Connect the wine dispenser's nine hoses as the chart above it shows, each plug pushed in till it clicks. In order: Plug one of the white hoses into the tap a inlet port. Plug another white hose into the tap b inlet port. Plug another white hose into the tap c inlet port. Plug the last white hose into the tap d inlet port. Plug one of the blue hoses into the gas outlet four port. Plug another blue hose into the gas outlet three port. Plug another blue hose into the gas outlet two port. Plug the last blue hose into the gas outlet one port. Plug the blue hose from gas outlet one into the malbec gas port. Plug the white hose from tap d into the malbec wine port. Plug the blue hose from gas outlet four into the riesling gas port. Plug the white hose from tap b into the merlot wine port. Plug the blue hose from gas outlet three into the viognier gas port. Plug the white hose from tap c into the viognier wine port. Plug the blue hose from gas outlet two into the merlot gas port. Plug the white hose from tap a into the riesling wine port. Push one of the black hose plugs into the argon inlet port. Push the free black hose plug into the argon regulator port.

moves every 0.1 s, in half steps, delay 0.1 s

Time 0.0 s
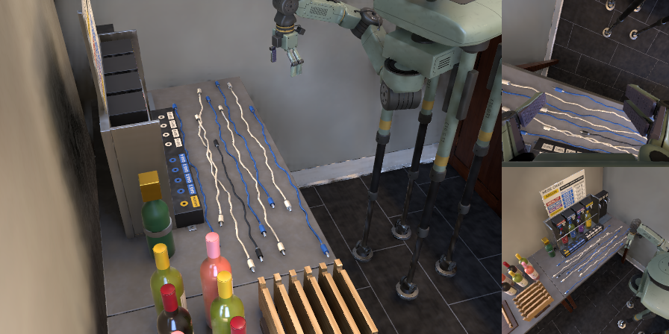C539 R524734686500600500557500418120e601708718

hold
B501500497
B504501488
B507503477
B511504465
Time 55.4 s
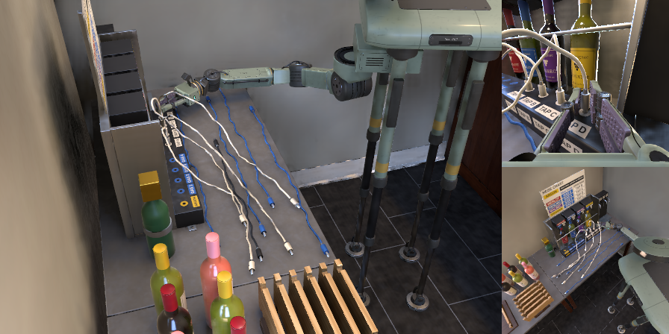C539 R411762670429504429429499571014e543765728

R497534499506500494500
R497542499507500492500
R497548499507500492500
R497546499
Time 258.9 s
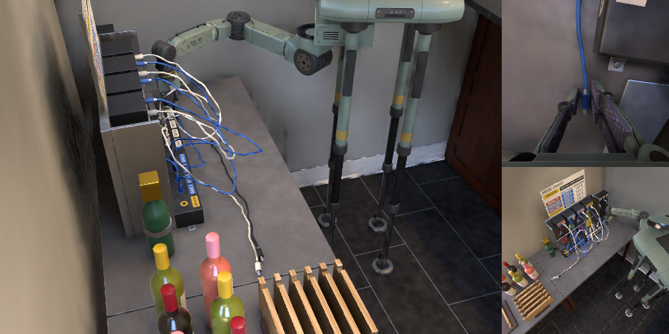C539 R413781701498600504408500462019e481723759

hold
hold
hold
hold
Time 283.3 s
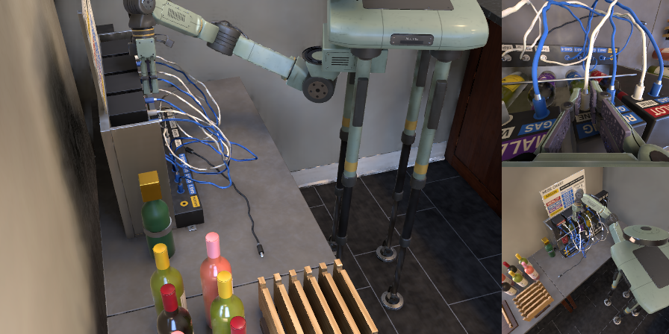C539 R418701600503595470527470408014e471695667

R505502502
hold
hold
R500500500500500500500 B500500500
hold
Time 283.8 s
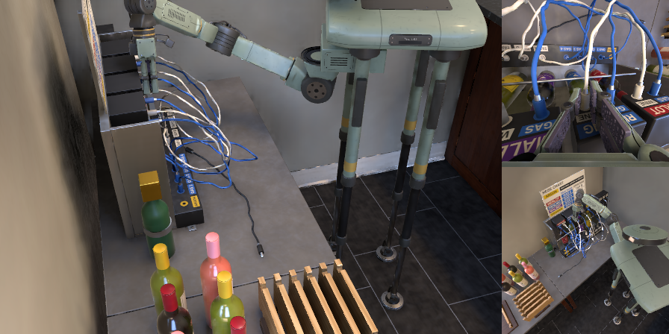C539 R418701600503595469526469409014e470696668

hold
hold
R500500500500500500513
hold
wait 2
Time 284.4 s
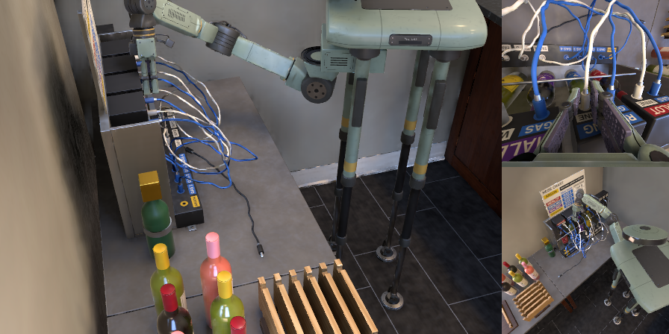C539 R418701600503595469526469409021e470696668

R501498502
R507482508501500497500
R515464514
R539452519500494500500e516474516
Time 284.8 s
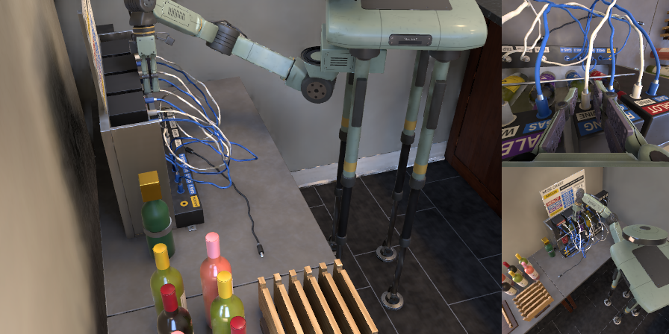C539 R420697601504595469526469409027e471694668

R565452525501488502500e523468540
R584464526503478505500e526474554
R593480523506468506500e527480556
R593498526506464506500e522496559
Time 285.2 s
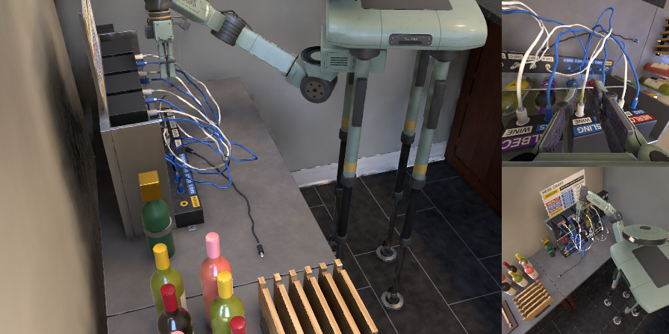C539 R436689606504596472541472413027e477688678

R590510534505462504500e518506561
R591520543505460504500e519516565
R587528547505462504500e519522565
R580534549505462504500e520526564
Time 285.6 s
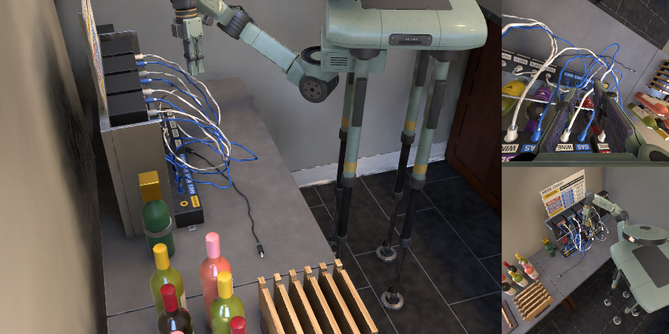C539 R453692613506597476561477424027e480689689

R575538552506462506500e522528563
R575540554506462506500e523532561
R575542554505462504500e534522564
R574540553505462504500e556502570
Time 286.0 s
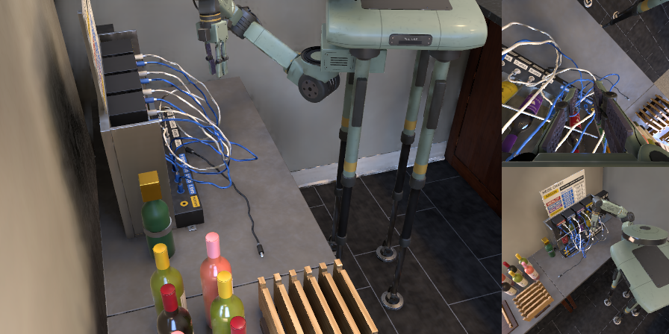C539 R471701625507598482582484446027e487696706

R576542553506460506500e565498569
R574540553506462506500e558508561
R575542554505462504500e557516560
R574540553505462504500e566512559
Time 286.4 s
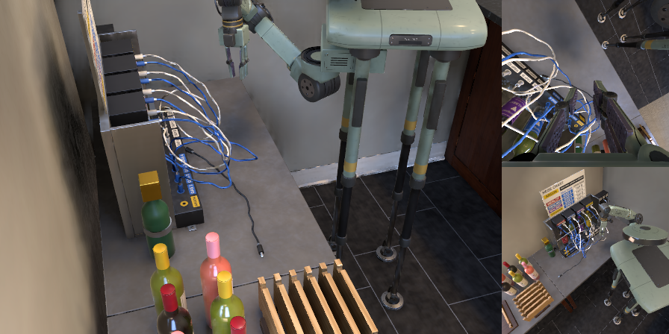C539 R487710637506599487595491470027e500697719

R575540554506462506500e574512557
R575542554506462506500e576518556
R572542554503462505500e584518551
R570540550505464504500e597512549
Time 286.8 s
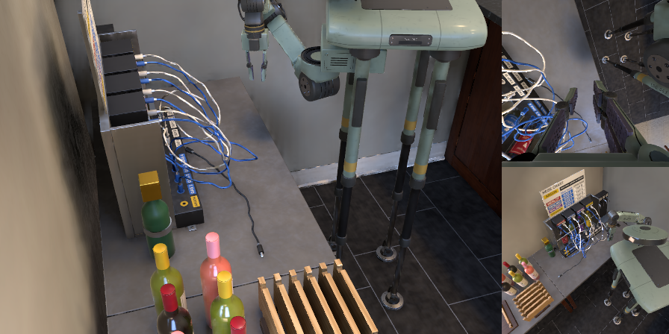C539 R503719648503600492600497497027e517700731

R569536548505466504500e607510543
R557530539505470504500e595510533
R542524529502478503500e575512522
R523514517501488502500e543508510
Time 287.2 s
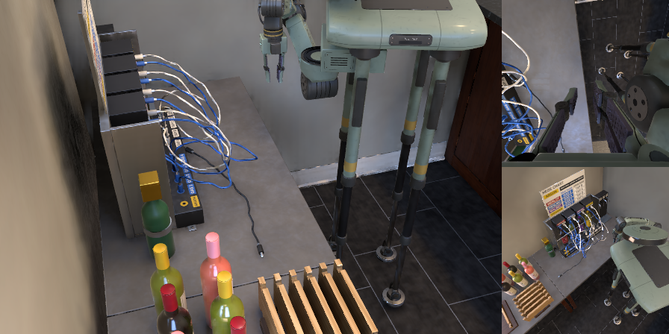C539 R515726657500600495598501518027e536703738

Re518502504
R501500502501498497500
hold
hold
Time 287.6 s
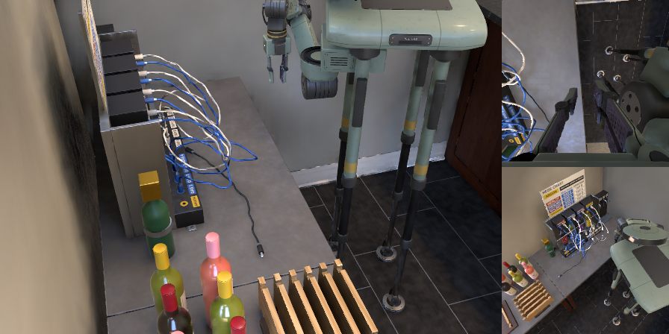C539 R516726658501600496598500520027e538703739

B499501500
B498504500
B496508500
B494512500
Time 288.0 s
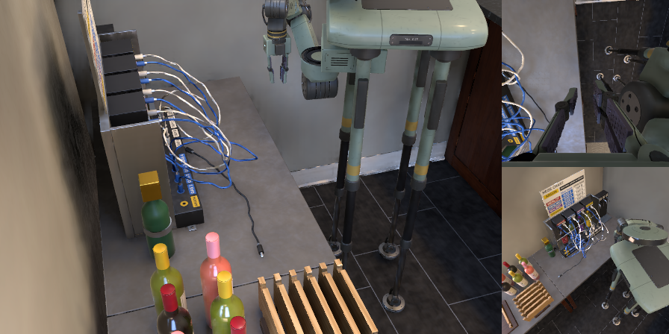C539 R516726657501600496598500520027e538703738

B492515500
B490518500
B489521500
B487524500
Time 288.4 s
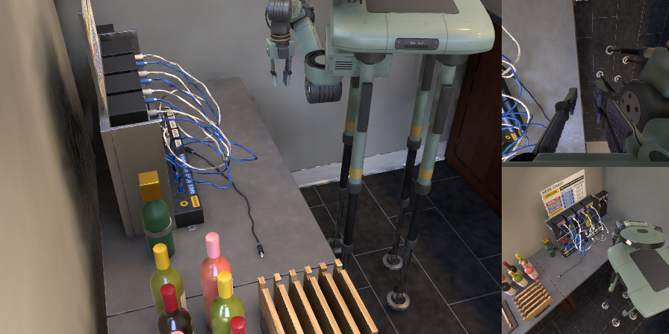C539 R520726648501600496598500520027e542703729

B486527500
B484530499
B483533499
B481535500
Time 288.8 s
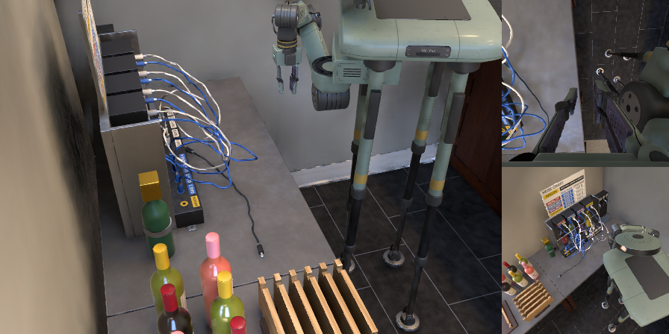C539 R525726635501600496598500520027e547703716

B480537500
B479539500
B478541500
B477543500
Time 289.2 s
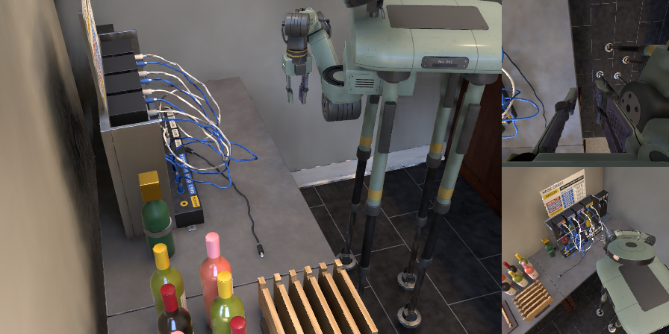C539 R531726620501600496598500520027e552703704

B476545499
B476545499
B476544500
B476545500
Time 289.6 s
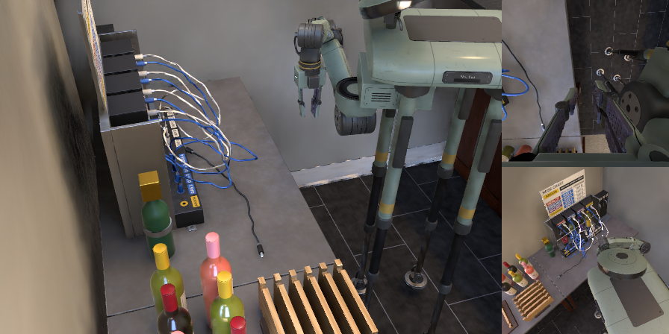C539 R540726597501600496598500520027e563703679

B476546500
B476547500
B476545500
B476544499
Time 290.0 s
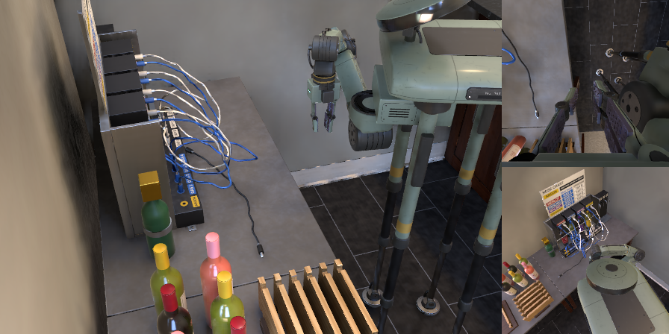C539 R548726577501600496598500520027e571703658

B477544499
B477543500
B478540500
B479539500
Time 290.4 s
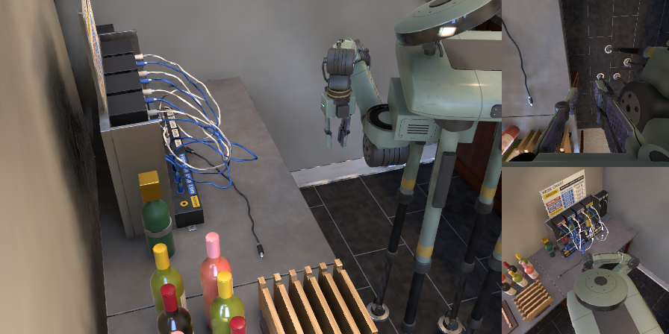C539 R556726558501600496598500520027e578703639

B480537500
B481536500
B483533499
B484531499
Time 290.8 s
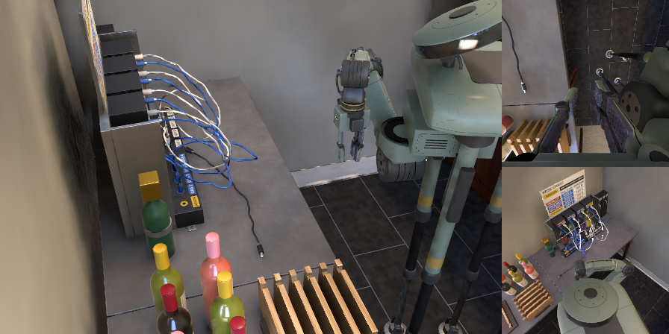C539 R562726543501600496598500520027e583703627

B485528500
B487525500
B488522500
B490518500
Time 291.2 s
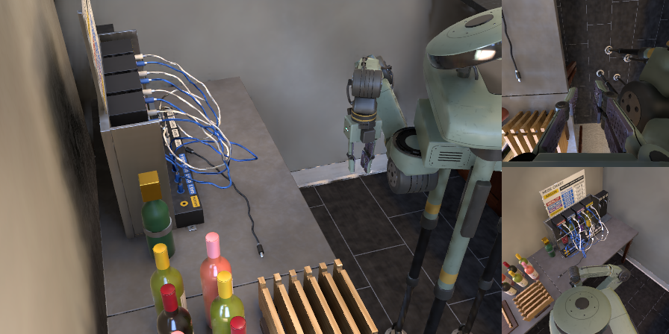C539 R566726531501600496598500520027e588703614

B492515500
B494511500
B496508500
B498504500
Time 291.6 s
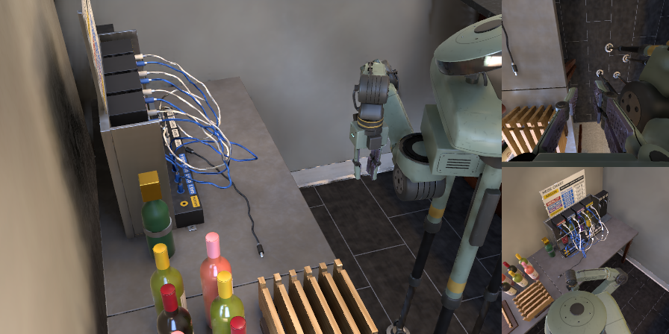C539 R569726525501600496598500520027e591703607

hold
hold
hold
hold
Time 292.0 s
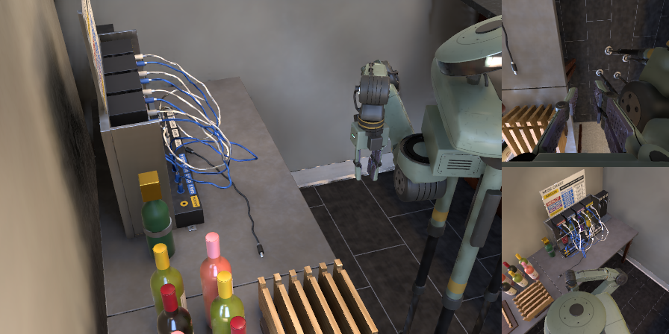C539 R569726524501600496598500520027e592703606

R477506497500500500525
R450512494
R424520488e452496488
R406524484e445494485
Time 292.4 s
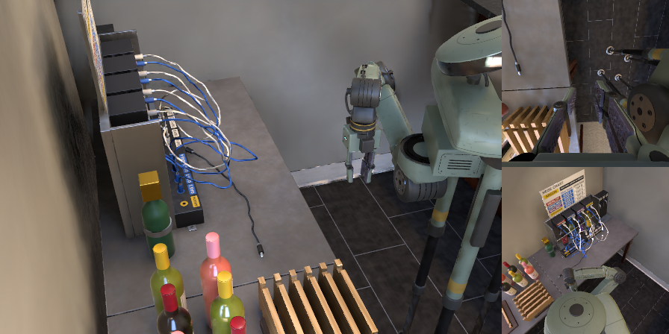C539 R562728523502600496598499520035e588703605

R399526484e439498482
R394526484e435502479
R392526483e434506477
R392528483e437504474
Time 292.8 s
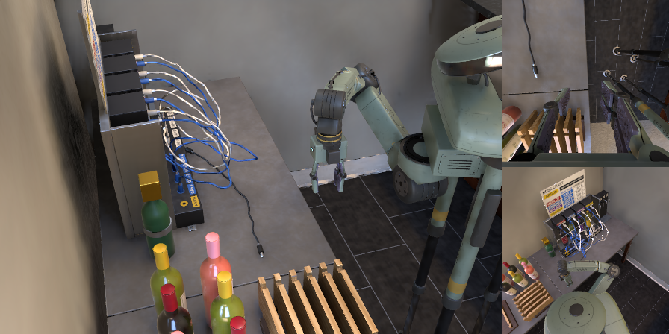C539 R537734520502600496598499520052e571703600

R394528484e441506474
R394530484e440510472
R396540483e442514471
R403550484e447518472
